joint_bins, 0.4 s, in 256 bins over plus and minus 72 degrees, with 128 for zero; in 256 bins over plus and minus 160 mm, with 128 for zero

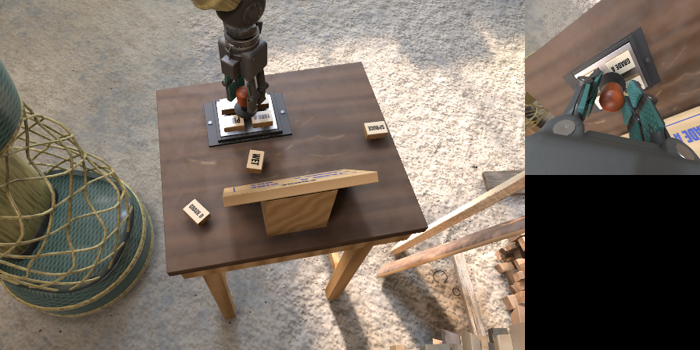R joints 137 -12 31 96 -20 -43 162, 696 138 83, 0 -1 -100, 89 -45 0, 44. Torso joints 600. Base. Camera 842 -423 753, -10 48 -87, 98 18 -1

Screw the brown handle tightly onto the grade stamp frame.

119 141 143 128 98 120 59 100 128 128 128 128
